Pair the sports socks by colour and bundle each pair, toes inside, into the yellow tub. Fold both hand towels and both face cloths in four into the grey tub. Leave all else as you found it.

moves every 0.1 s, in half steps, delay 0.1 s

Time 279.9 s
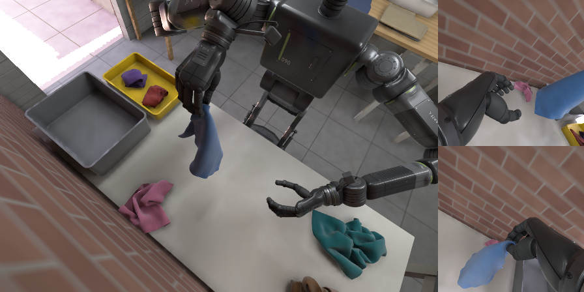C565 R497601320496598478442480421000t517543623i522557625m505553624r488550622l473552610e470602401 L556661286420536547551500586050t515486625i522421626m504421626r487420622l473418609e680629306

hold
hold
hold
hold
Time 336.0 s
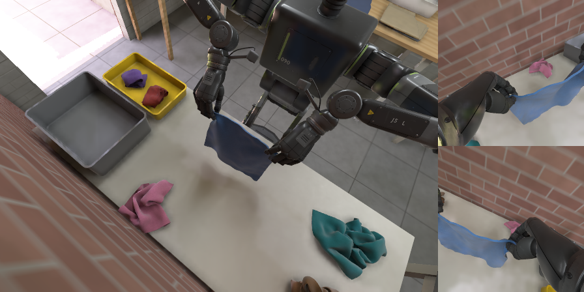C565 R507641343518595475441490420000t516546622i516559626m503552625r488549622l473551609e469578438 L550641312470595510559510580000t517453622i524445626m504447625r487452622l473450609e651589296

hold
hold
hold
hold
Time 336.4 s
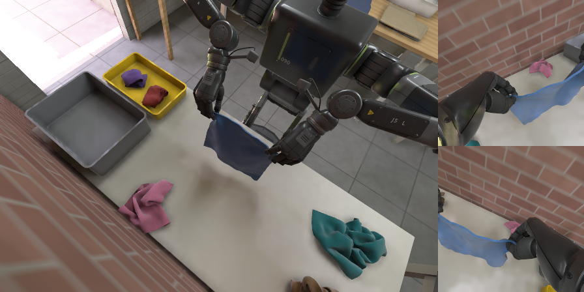C565 R507641343518595475441490420000t516546622i516559626m503552625r488549622l473551609e469578438 L550641312470595510559510580000t517453622i524445626m504447625r487452622l473450609e651589296

hold
hold
hold
hold
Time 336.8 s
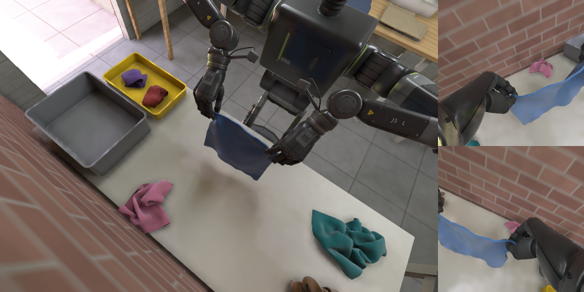C565 R507641343518595475441490420000t516546622i516559626m503552625r488549622l473551609e469578438 L550641312470595510559510580000t517453622i524445626m504447625r487452622l473450609e651589296

hold
hold
hold
R507502509502500509500 L507502509496500501500
R514504515505502519500 L514506515494500502500
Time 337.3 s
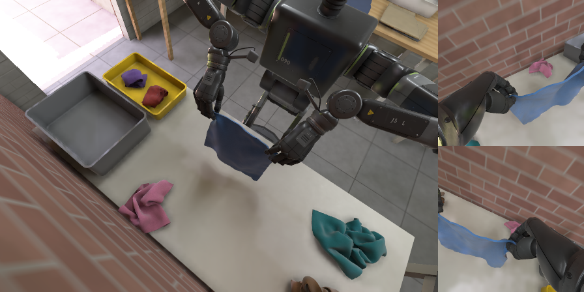C565 R507641343518595475441490420000t516546622i516559626m503552625r488549622l473551609e469578438 L550641312470595510559510580000t517453622i524445626m504447625r487452622l473450609e651589296

R515506516504502522500e517470469 L515508516494498505500
R513508513505502519500 L514510512495498507500
R511512511505502519500 L511512511494500505500
R509514508505504516500 L509514508495502504500
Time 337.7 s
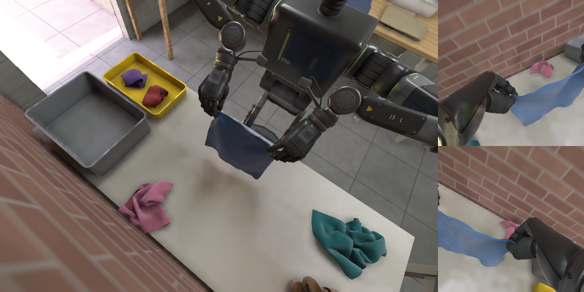C565 R509643346505597478442485420000t516546622i516559626m503552625r488549622l473551609e472573433 L552643315467594506558515580000t517453622i524445626m504447625r487452622l473450609e652590295

R505514506505502513500 L504514505497500502500
R502516503503502510500 L502516503497500502500
R501516502502502509500 L500516503
R501518502 L499518498
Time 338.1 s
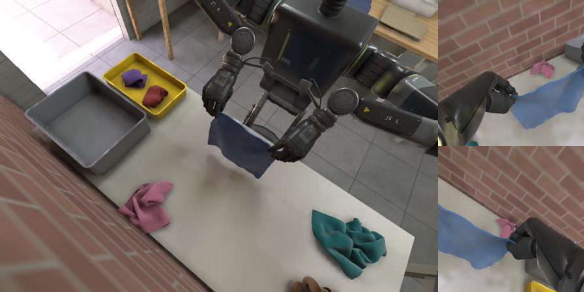C565 R510646348495598480442481421000t516546622i516559626m503552625r488549622l473551609e474570425 L553646316465594503558519579000t517453622i524445626m504447625r487452622l473450609e652593295

R499520498 L498518497
R495522497 L498522497498500501500e493508498
R490526490 L492526493
R486526485e496514482 L487528487
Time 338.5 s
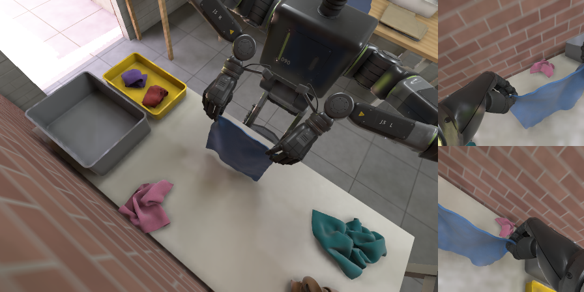C565 R510650347493598481442480421000t516546622i516559626m503552625r488549622l473551609e474572421 L553650315465594503558520579000t517453622i524445626m504447625r487452622l473450609e651595294

R485528481e494516479 L485528481
R484528480e486532483 L484526480
R484526480e481544489 L484526480
R484524482500500500500e485538491 L485526481502500499500
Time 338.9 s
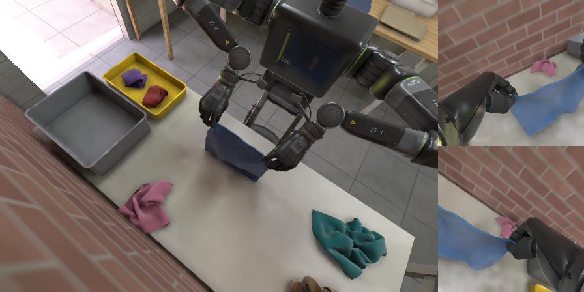C565 R507657343493598481442480421000t516546622i516559626m503552625r488549622l473551609e472577418 L550656311465594502558520579000t517453622i524445626m504447625r487452622l473450609e649598293

R482524481502500499500 L484524480503500498500
R483524478503500498500 L483522478503500498500
R481524476505500496500 L481524476505500496500
R481524476505500496500 L481524476505500496500
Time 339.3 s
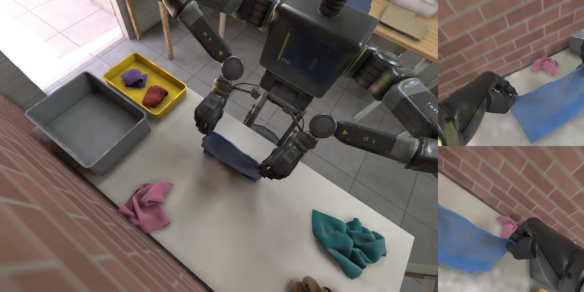C565 R503662338494598483442482421000t516546622i516559626m503552625r488549622l473551609e470583415 L547662307466594504559517579000t517453622i524445626m504447625r487452622l473450609e647601292

R480524475505500496500e494524489 L480522475505500496500
R480524475505500496500e489532493 L480522475505500496500
R479524476505500496500e491532492 L480522475505500496500
R479524476505500496500e496522488 L480524475505500496500
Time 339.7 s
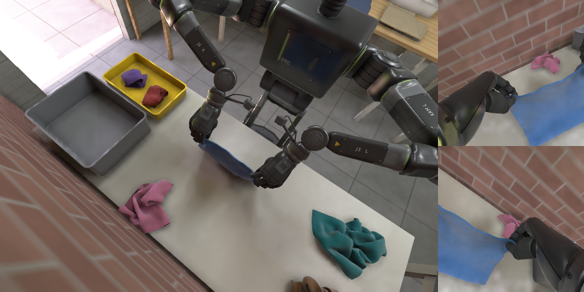C565 R499668333496599487441487420000t516546622i516559626m503552625r488549622l473551609e469588413 L543667301469595508559513580000t517453622i524445626m504447625r487452622l473450609e644603291

R481524476505500496500e500514484 L481526476505500496500
R481524476505500496500e502514483 L481526476505498496500
R480526475505500496500e500514484 L480526475505500496500
R479526473505500496500e502514480 L477526474505500496500
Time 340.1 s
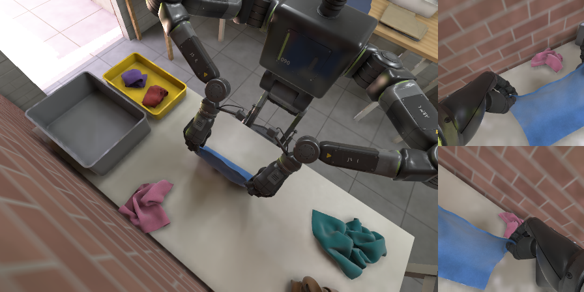C565 R495673327499600491441492420000t516546622i516559626m503552625r488549622l473551609e469592410 L539673295472595512559508580000t517453622i524445626m504447625r487452622l473450609e640604290

R479528473505500496500e502516480 L479526473505500496500
R479528473505500496500e504516479 L479526473505500496500
R480526475503500498500e506516478 L480526475505500496500
R480524475503500498500 L480526475
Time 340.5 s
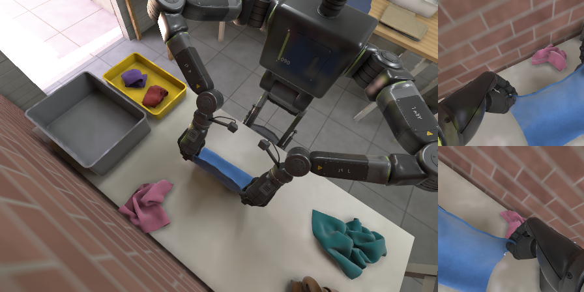C565 R491680322502600495441497419000t516546622i516559626m503552625r488549622l473551609e469595405 L534679290474595516560503580000t517453622i524445626m504447625r487452622l473450609e634606290

R481524476e500530484 L481526476502500499500
R481526476500500497500e497538490 L481526476502500499500
R480524478e499538488 L481524476
R480522478 L481522476
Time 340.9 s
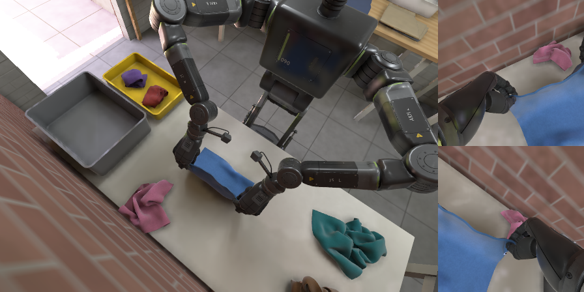C565 R487686316504600497441500419000t516546622i516559626m503552625r488549622l473551609e470601402 L530685284476595518560500580000t517453622i524445626m504447625r487452622l473450609e629609289

R483522478 L483522478
R483522478 L483522478
R483522478 L483520478
R483520478 L484520480e470508503
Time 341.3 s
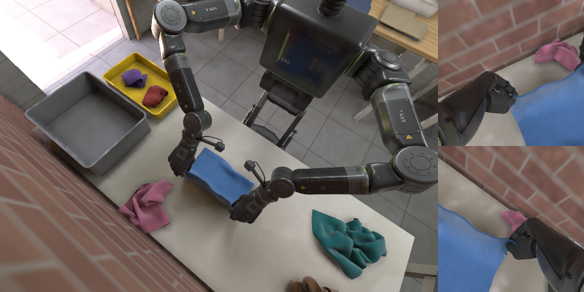C565 R483691311504600497441500419000t516546622i516559626m503552625r488549622l473551609e471606399 L526691279476595518560500580000t517453622i524445626m504447625r487452622l473450609e625612290

R484520480 L482520481
R485518481 L484518480
R490510487 L490510487
L498502497
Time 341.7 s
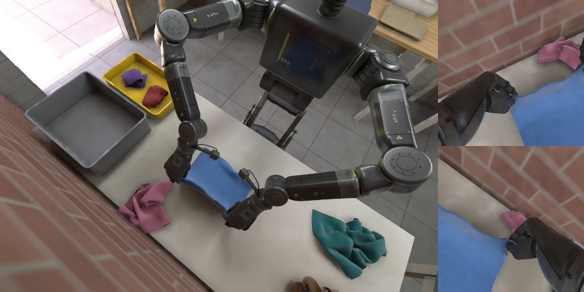C565 R479695306504600497441500419000t516546622i516559626m503552625r488549622l473551610e472610395 L523695274476595518560500580000t517453622i524445626m504447625r487452622l473450609e619614290

hold
hold
hold
R500498503
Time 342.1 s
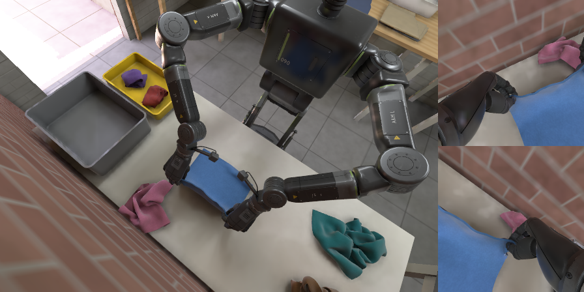C565 R479696305504600497441500419000t516546622i516559626m503552625r488549622l473551609e473611395 L522696274476595518560500580000t517453622i524445626m504447625r487452622l473450609e619614290

hold
R500498503
hold
hold
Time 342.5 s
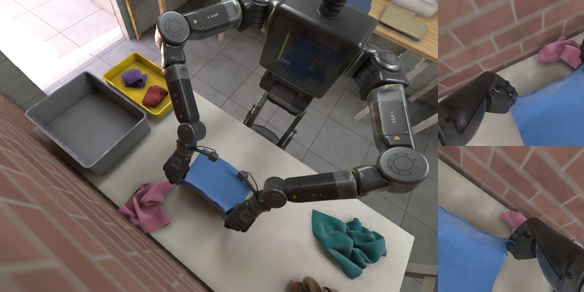C565 R479696305504600497441500419000t516546622i516559626m503552625r488549622l473551609e473611395 L522696273476595518560500580000t517453622i524445626m504447625r487452622l473450609e619614290

hold
hold
hold
hold
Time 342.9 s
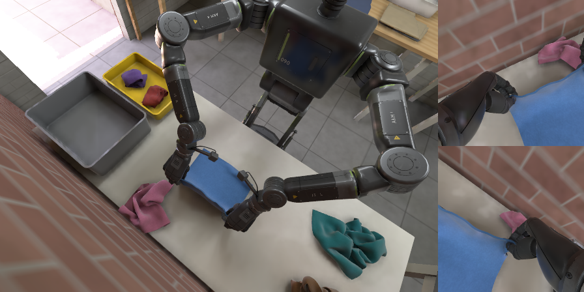C565 R479696305504600497441500419000t516546622i516559626m503552625r488549622l473551609e473611395 L522696273476595518560500580000t517453622i524445626m504447625r487452622l473450609e619614290

hold
R504492512497500505500 L506492511494500499500
R510484520493500508500e492486516 L509484518488500501500
R513482526489500509500 L513482526485500504500
R515484526488500507500 L515484526487498505500
